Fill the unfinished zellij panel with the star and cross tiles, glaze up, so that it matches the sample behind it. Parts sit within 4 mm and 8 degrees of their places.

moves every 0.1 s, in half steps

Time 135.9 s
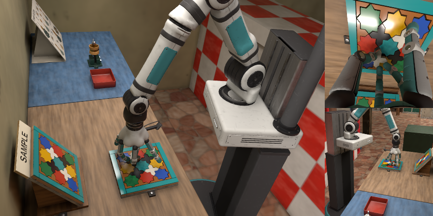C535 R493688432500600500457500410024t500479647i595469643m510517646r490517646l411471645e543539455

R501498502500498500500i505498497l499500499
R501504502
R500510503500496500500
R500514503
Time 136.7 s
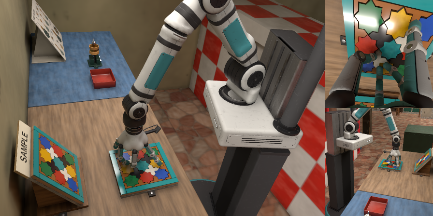C535 R493693432500600500459500409024t500479647i598468641m510517646r490517646l409470644e539542453

R501500502t500497499i511497491m504502500r496502500l484495491
Rt500493499m506505500r493506500l484495489
Rt500492500m506506501l485495488
Ri506498495l492497493
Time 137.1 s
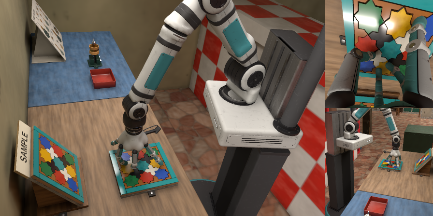C535 R493693432500600500459500409038t500472647i605466637m516522647r484522646l394465635e539542453

Rt500498500l491497492
Rl494498494
Ri504498496l498500498
Rl499500499
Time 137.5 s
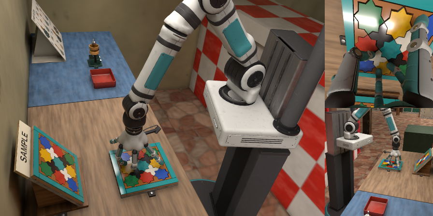C535 R493693432500600500459500409041t500471646i606466635m517523647r483523646l389464631e539542453

hold
Ri504499496
Rl497499497
R501496502t500498500m501501499r499502500
R501482502t500494500m503504499r497505500
R504462502t500491500m505507500r495507500
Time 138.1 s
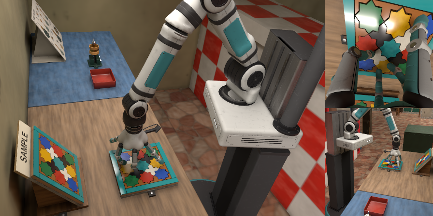C535 R493691432500600500459500409048t500468646i606466635m518525646r482526646l388464630e540541454

R511440504t500490500m506509500r493509500
R520426504t500489500m507510500r493509500
R531416505t500489500m507510500r493509500
R542410506t500489500m507510500r493509500
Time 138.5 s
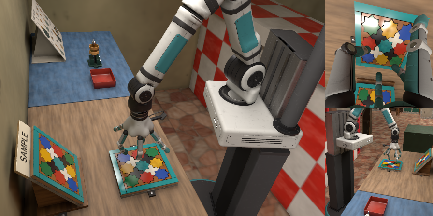C535 R498675433500600500459500409075t500454646i606466635m526537646r474536646l388464630e552533458

R551414507t500491500m506508500r494508500
R552424508t500495500m504505500
R545438507
R536452506
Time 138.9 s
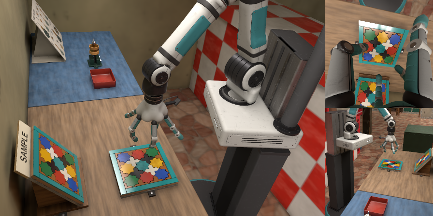C535 R508659434499600500459500409089t500447646i606466635m531543646r469542646l388464630e571525466

R525466505
R514478504
R507490502
hold
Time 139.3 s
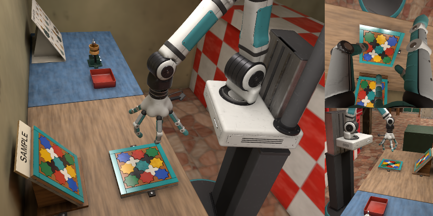C535 R511656434500600500459500409090t500447646i606466635m531543646r469543646l388464630e577524469

hold
hold
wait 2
R501498504
hold
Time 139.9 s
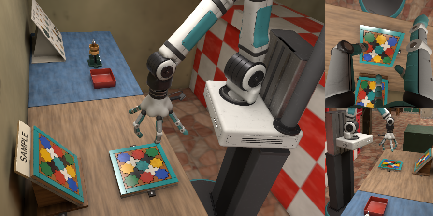C535 R510656434500600500459500409090t500447646i606466635m531543646r469543646l388464630e577524469

hold
hold
hold
hold
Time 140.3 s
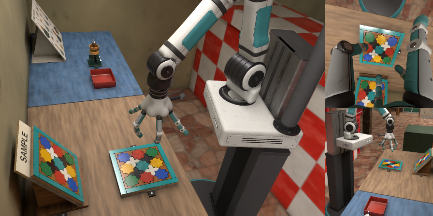C535 R510656434500600500459500409090t500447646i606466635m531543646r469543646l388464630e577524469

hold
hold
hold
